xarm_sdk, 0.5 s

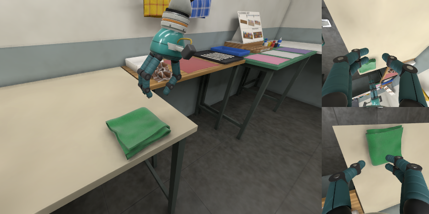R 459 -219 895, 5 26 -96, -1 97 26, 46, tips 0 -32 145, 12 31 147, -12 31 147. L 457 138 925, 32 -39 -86, 94 2 34, 30, tips 0 24 146, 12 -23 147, -12 -23 147. Base. Head -33 34. Camera 182 -49 1060, 69 -45 -56, -55 -84 0
right.set_servo_cartesian([459.1, -218.7, 895.1, 164.8, 2.7, 179.9])
right.set_gripper_position(312)
right.move_thumb(0.0, -32.3, 145.4)
right.move_index(11.5, 31.1, 146.7)
right.move_middle(-11.5, 31.0, 147.0)
left.set_servo_cartesian([456.9, 138.1, 925.1, 158.2, 22.0, 82.5])
left.set_gripper_position(204)
left.move_thumb(0.0, 24.3, 145.9)
left.move_index(11.5, -23.1, 146.8)
left.move_middle(-11.5, -23.0, 147.1)
base.move(0.0, 0.0, 0.0)
head.move(-33.1, 34.3)

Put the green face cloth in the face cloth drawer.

right.set_servo_cartesian([459.7, -233.1, 887.8, 162.7, 0.7, 180.3])
right.set_gripper_position(321)
right.move_thumb(0.0, -33.3, 145.4)
right.move_index(11.5, 31.4, 146.7)
right.move_middle(-11.5, 31.2, 147.0)
left.set_servo_cartesian([456.8, 138.0, 924.8, 158.2, 22.0, 82.5])
left.move_thumb(0.0, 24.4, 145.8)
left.move_index(11.5, -23.2, 146.7)
left.move_middle(-11.5, -23.1, 147.0)
base.move(0.2, 0.1, 0.0)
head.move(-33.0, 34.2)
